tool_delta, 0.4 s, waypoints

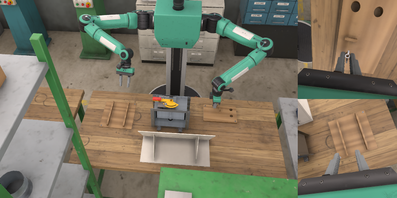R -213 1383 1370, -13 88 -46, -96 0 26, 40. L 392 1529 1295, 0 100 0, -11 0 -99, 13. Base. Camera 1579, -3 75 67, 100 4 0

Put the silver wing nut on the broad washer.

R500501501 L390567400500500507487 B500500500
